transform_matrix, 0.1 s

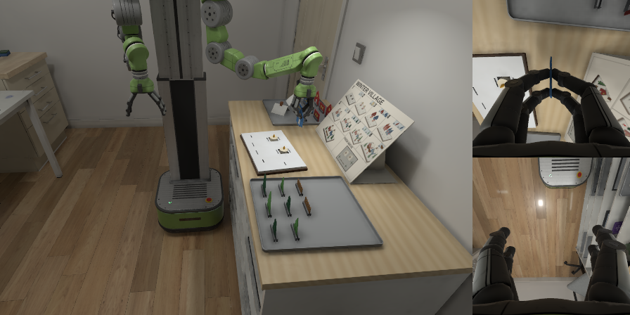R 367 -124 1006, 0 0 -100, 0 100 0, 126, tips 18 -74 147, 18 74 147, -18 74 147, -18 -74 147. L 368 569 973, 0 -1 -100, -5 100 -1, 0, tips 19 5 146, 18 -7 146, -18 -6 146, -18 6 146. Base. Camera 1489 129 1524, -82 10 -57, 11 99 3
right matrix: -1.000 0.000 -0.002 0.367 0.000 1.000 -0.002 -0.124 0.002 -0.002 -1.000 1.006; gripper: 0.126; thumb: 0.018 -0.074 0.147; index: 0.018 0.074 0.147; middle: -0.018 0.074 0.147; ring: -0.018 -0.074 0.147
left matrix: -0.999 -0.047 0.000 0.368 -0.047 0.999 -0.006 0.569 0.000 -0.006 -1.000 0.973; gripper: 0.000; thumb: 0.019 0.005 0.146; index: 0.018 -0.007 0.146; middle: -0.018 -0.006 0.146; ring: -0.018 0.006 0.146
base: 0.000 0.000 0.000

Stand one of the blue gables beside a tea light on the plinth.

right matrix: -1.000 0.000 -0.002 0.368 0.000 1.000 -0.001 -0.124 0.002 -0.001 -1.000 1.006
left matrix: -0.998 -0.064 0.012 0.416 -0.064 0.998 -0.005 0.543 -0.012 -0.006 -1.000 0.973; thumb: 0.019 -0.019 0.131; index: 0.018 0.026 0.123; middle: -0.018 0.028 0.123; ring: -0.018 -0.026 0.123
